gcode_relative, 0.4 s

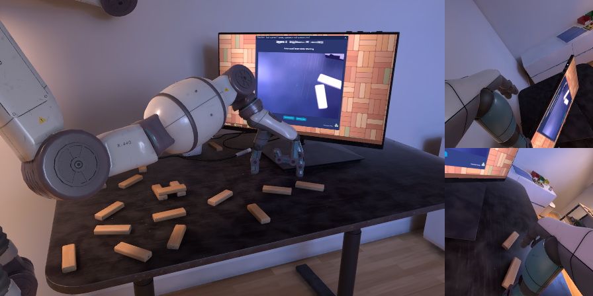R 709 -230 63, -1 0 -100, 76 -65 -1, 66, tips 22 -1 154, 21 116 155, 9 55 92. L 815 32 598, 0 0 -100, -100 0 0, 119, tips 21 14 152, 30 -130 154, 6 -130 154. Camera 142 -918 424, 47 82 -32, 86 -50 -1

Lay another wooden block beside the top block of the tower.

T1 G91 G1 X72.2 Y-33.0 Z-17.2 A0.0 B-0.6 C-9.6 S66.3
T2 G91 G1 X0.0 Y0.2 Z0.0
